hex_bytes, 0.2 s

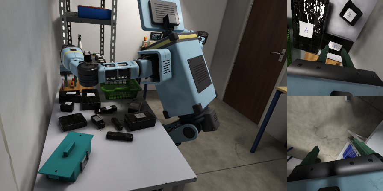R 212 367 1722, 0 100 0, -59 0 -81, 110. L -406 475 1103, 1 100 -1, -92 1 -39, 40. Base. Camera 1343, 4 41 91, 99 -11 0

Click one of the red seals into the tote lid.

8008008008008008000005BA7D38047FF7F277CA33800800800
